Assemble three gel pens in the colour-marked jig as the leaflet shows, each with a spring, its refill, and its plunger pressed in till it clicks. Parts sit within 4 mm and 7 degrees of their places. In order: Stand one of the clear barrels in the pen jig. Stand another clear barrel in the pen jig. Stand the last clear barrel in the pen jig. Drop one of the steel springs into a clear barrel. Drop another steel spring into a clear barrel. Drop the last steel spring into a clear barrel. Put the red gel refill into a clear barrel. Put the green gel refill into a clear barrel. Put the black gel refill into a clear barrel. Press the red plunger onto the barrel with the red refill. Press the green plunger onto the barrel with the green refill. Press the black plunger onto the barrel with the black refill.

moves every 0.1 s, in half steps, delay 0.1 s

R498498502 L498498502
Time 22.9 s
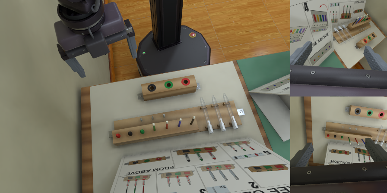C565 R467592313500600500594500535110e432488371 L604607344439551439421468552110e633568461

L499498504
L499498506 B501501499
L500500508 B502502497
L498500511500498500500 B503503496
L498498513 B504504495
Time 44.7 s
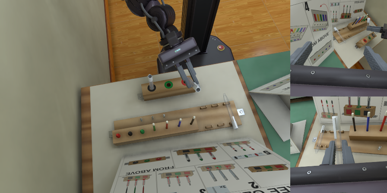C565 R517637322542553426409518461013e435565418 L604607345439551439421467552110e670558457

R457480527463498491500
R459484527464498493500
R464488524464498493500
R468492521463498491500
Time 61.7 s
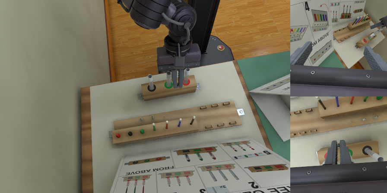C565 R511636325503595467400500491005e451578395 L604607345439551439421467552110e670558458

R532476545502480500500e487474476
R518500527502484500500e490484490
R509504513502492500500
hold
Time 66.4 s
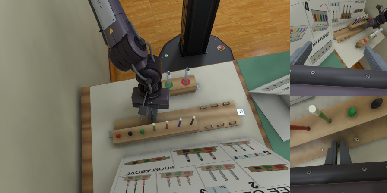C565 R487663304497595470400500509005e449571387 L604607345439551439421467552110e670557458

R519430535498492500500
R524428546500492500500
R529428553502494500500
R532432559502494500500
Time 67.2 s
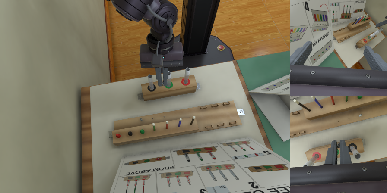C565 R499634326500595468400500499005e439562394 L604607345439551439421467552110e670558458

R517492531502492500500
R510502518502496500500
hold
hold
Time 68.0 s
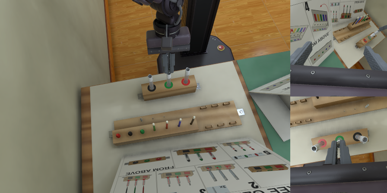C565 R502635331501595469400500496005e438563395 L604607345439551439421467552110e670558458

R498504502500500500500
hold
hold
hold
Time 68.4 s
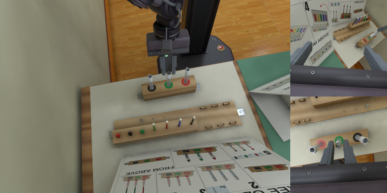C565 R502635331501595469400500496018e438563395 L604607345439551439421467552110e670558458

R492488491500504500500
R480482480498508500500
R464500462498508500500
R450526447498508498500
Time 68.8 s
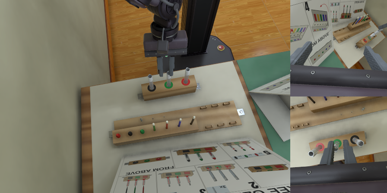C565 R497634326500595468400500500018e438562394 L604607345439551439421467552110e670558458

R448542443498508498500
R448550445496508501500
R452556446496506501500
R453558450498506500500
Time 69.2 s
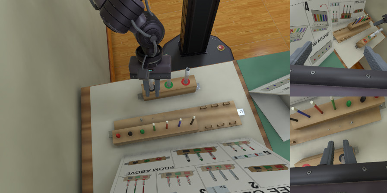C565 R486645313498594467400500506018e439563393 L604607345439551439421467551110e670558458

R456560454498508500500
R463558461496508501500
R474548473496506501500
R485536485498506500500
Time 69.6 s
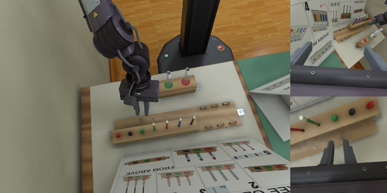C565 R478658304496594466401500512018e443567391 L604607345439551439421467551110e670557458

R495518495
R498504500
hold
hold
R500510502498500498500
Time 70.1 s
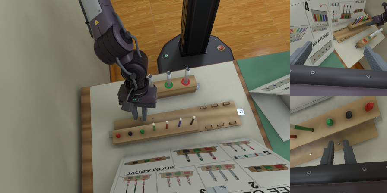C565 R477660303495594466401500513018e444568390 L604607345439551439421467552110e670558458

R500522502
R501526504
R500520502498500500482
R500512502
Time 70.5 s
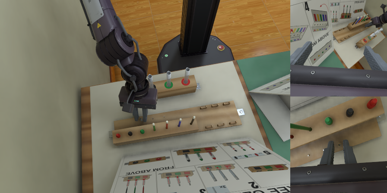C565 R477665303496593465401501513018e446570390 L604607345439551439421467551110e670558458

R498504502
hold
R500500502
hold
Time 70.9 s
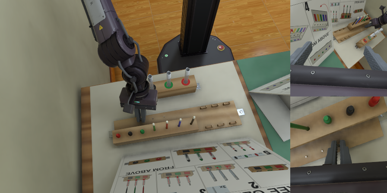C565 R477666303496593464401500513005e446570390 L604607345439551439421467552110e670557458

hold
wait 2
R500480502
R501458504
R506438517
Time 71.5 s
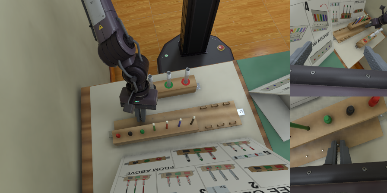C565 R477664303495593464401500513005e444568391 L604607344439551439421467551110e670558458

R511428533e473478520
R515426544
R519428553
R522430557500498500500
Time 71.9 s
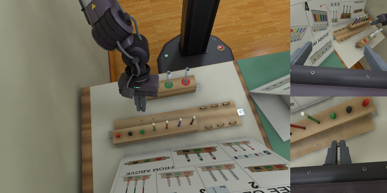C565 R480648311496593464401501513005e437562396 L604607345439551439421467552110e670557458

R522434557
R522440559
R520450557
R517472545
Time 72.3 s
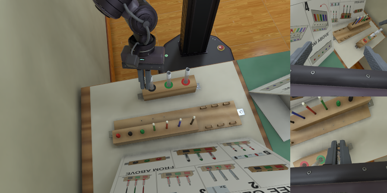C565 R485634323496593463401501512005e432554400 L604607345439551439421467552110e670557458

R513492532
R506500517
R501500506
hold
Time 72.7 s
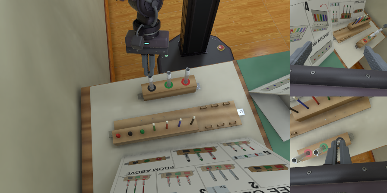C565 R487632329496593464401500512005e431553401 L604607345439551439421467552110e670558457

hold
R500512502498498500500
R500522502498498500513
R500514502
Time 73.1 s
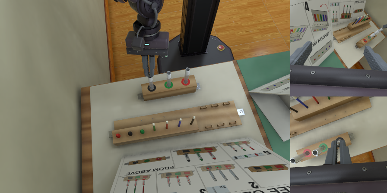C565 R487635329496593463401500512005e431554402 L604607345439551439421467552110e670557458

hold
hold
hold
hold
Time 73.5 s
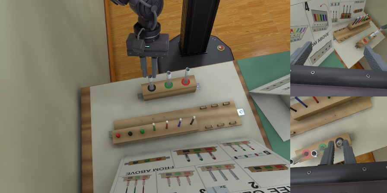C565 R487635329496593463401500511018e431554402 L604607345439551439421467552110e670557458

hold
hold
R505490487500496500500
R512482467500494500500
R519484441500494500500
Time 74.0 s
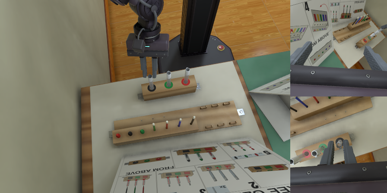C565 R488634327497593463400500510018e433556400 L604607345439551439421467552110e670558458

R525492423500494500500
R527498415500494502500
R527502415500494502500
R526508419500494500500
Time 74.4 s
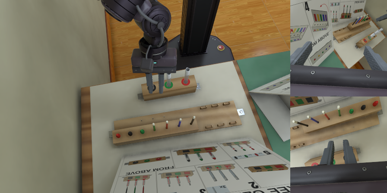C565 R493633309498593463400500505018e443565387 L604607344439551439421467551110e670557457

R524514426498494500500
R518520447498494500500
R510520469498494500500
R503512487
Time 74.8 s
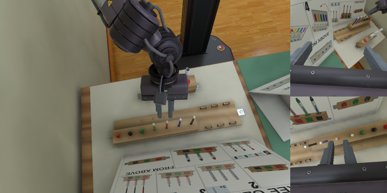C565 R498637295499593464400499500018e451567380 L604607344439551439421467551110e670557458

hold
hold
hold
R500512500502500498500
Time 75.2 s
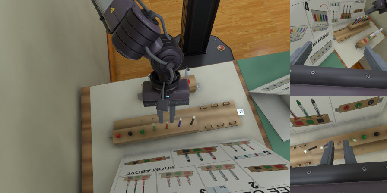C565 R498638293500593463400499499018e451568379 L604607345439551439421467552110e670557458

R502524500
R502526500
R500522502500500500482
R500512502
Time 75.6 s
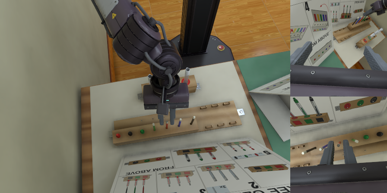C565 R499643293501593464400500499018e453569379 L604607345439551439421467551110e670557458

R500504502
R500500502
hold
hold
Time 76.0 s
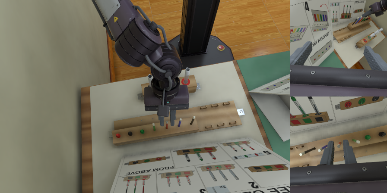C565 R499644293501593464400500499018e453569379 L604607345439551439421467552110e670557458

hold
hold
hold
R500472502
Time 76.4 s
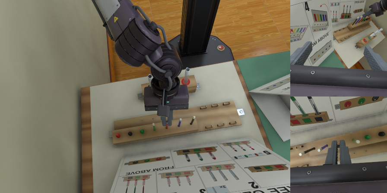C565 R499644293500593464400500499005e453569379 L604607345439551439421467552110e670557458

R501444504
R502420510500498498500
R506408519500494500500
R516410540500492500500
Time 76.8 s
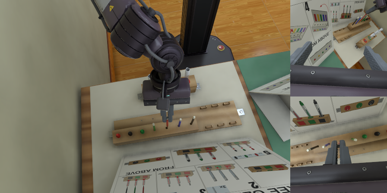C565 R499631294502593463400501498005e450565379 L604607345439551439421467552110e670557458

R527420562502490500500e474464493
R532428577502490500500e465444489
R533434583502490500500e467438488
R536442587502490500500e473436487
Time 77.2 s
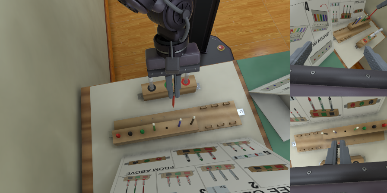C565 R506613308505593463400501490005e443555377 L604607345439551439421467552110e670558458

R538452588502490500500e476426482
R539472592502490500500e483438485
R534494589502490498500e491456494
R525518560502490498500e494474499
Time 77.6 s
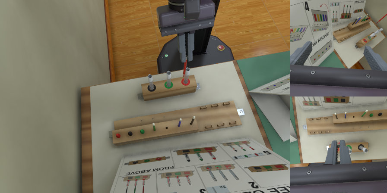C565 R514605327508593464402502483005e439542375 L604607345439551439421467552110e670558458

R512532530502492500500e494492501
R502524512e498498500
R499508504
hold
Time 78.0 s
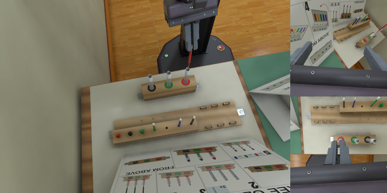C565 R517610333510593465402502478005e439540375 L604607345439551439421467551110e670558458

hold
R500510502
R500522502
R498528502
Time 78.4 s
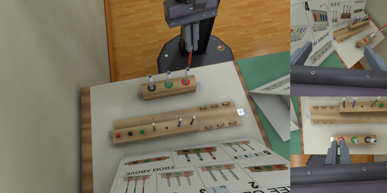C565 R517612333510593465402502479005e439541376 L604607345439551439421467552110e670558458

R498534502
R498546500
R500556502
R500562502
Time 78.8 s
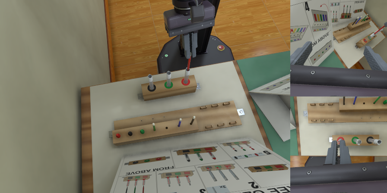C565 R517621333510593465402502479005e439545377 L604607345439551439421467552110e670558458

R500560502
R498550502498498498500
R498536502498498498513
R498518502
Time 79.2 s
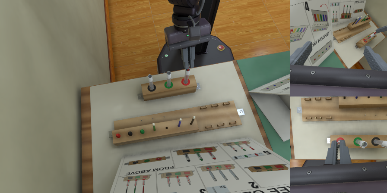C565 R517634333510593465403502478005e439549379 L604607345439551439421467551110e670558458

hold
hold
hold
hold
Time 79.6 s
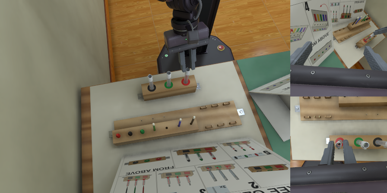C565 R517635333510593464403502478018e439549380 L604607345439551439421467552110e670558458

hold
hold
R489490486500508500500
R477480468500514500500
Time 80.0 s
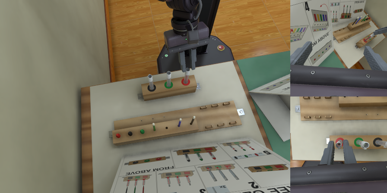C565 R516635333510593464402502478018e439549379 L604607345439551439421467552110e670558458

R463478448500514502500
R450482433500512502500
R443488422500512502500
R441492420500512500500
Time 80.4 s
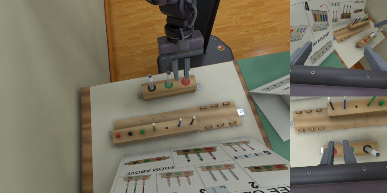C565 R507631320505593464401501489018e439546378 L604607345439551439421467552110e670558458

R443496420500512500500
R443504420500512502500e512494479
R446514425500514502500
R451522432498514500500
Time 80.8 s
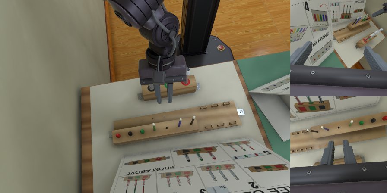C565 R495631301501593464400501498018e441545374 L604607345439551439421467552110e670558458

R466530456498512500500
R481532477498510502500
R493518493498506502500
R498504500
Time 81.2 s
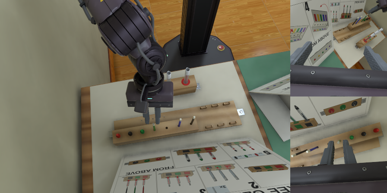C565 R488638292497593464400500507018e444548372 L604607345439551439421467551110e670558458

R501498504500500500500
hold
hold
R502512500
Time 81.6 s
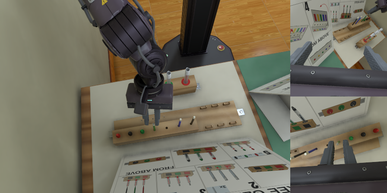C565 R488638292497593464400500508018e444548372 L604607345439551439421467552110e670558458

R504524499
R504526499
R502520502498500500482
R500512502
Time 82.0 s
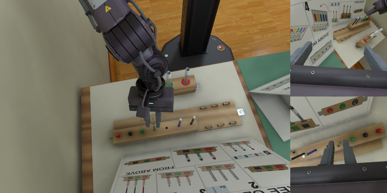C565 R489643291497593464400500507018e446550371 L604607345439551439421467551110e670558458

R498504502
hold
hold
hold
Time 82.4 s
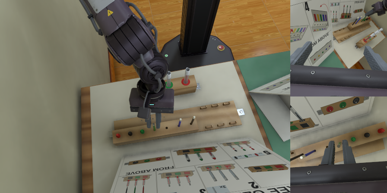C565 R489644292497593463400500507006e446550371 L604607345439551439421467552110e670558458

hold
hold
hold
R500478502
R500454502
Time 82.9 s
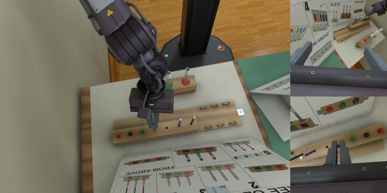C565 R489643292497593463400499507005e445550371 L604607345439551439421467552110e670558458

R500430502
R499418506
R503410514502498498500
R508412527502496498500
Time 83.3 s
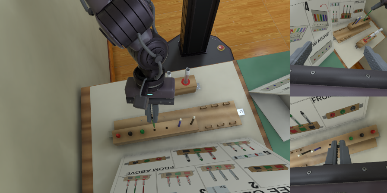C565 R489625293498593463400501507005e442544373 L604607345439551439421467552110e670558458

R513420544500494500500
R518430558500494500500
R523442571500496500500
R524452579500496500500
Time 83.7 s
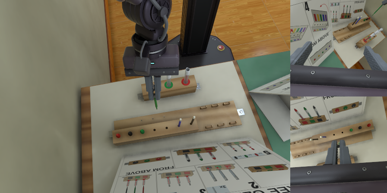C565 R493609305500593462400501503005e436538378 L604607345439551439421467552110e670558458

R527466584502494500500
R528480588502494500500e485484517
R528498586500494500500
R526512576500494498500
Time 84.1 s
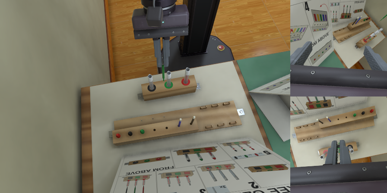C565 R499605323501593462400501498005e433535383 L604607345439551439421467552110e670558458

R519524553502494498500
R508528529
R502520512500498500500
hold
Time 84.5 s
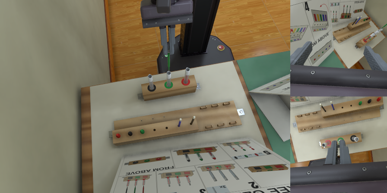C565 R502610331503593463400502495005e432536385 L604607345439551439421467552110e670558458

hold
hold
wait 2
R500510502
R500522502
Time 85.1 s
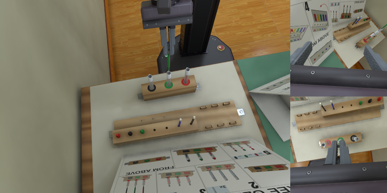C565 R502610331503593462400502495005e432537385 L604607345439551439421467552110e670558458

R498528502
R498534502
R501546504
R501556504
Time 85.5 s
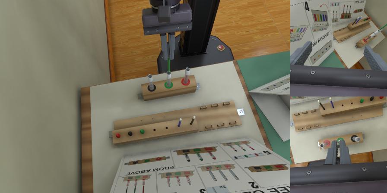C565 R502618331503593463400501495005e432539386 L604607345439551439421467552110e670558458

R498562502
R498562502
R500552502
R500536502500500500513
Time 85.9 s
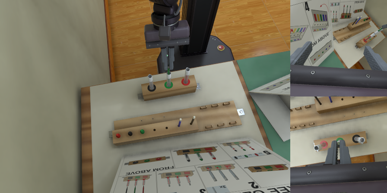C565 R502631331503593463400501495005e433544386 L604607345439551439421467551110e670558458

R498518502
hold
hold
hold
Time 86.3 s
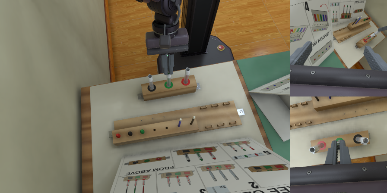C565 R501635331503593463400501495016e433544386 L604607345439551439421467552110e670558458

R500498502
hold
hold
R505492483500498500500
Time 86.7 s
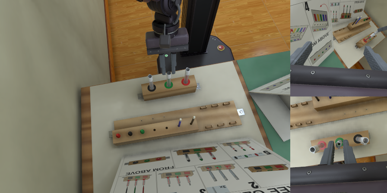C565 R502635331503593463400501495018e433544386 L604607345439551439421467552110e670558458

R512486461500496500500
R522486438500494500500
R531488424500494500500
R540492418500494500500e549512439
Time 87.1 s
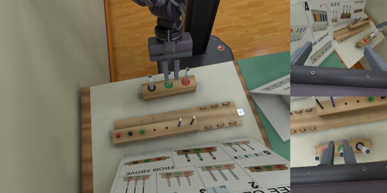C565 R505633320505593463400502492018e439547378 L604607345439551439421467551110e670558458

R544498417500494502500
R543506422500494502500
R539514431498492500500
R529520451498492500500
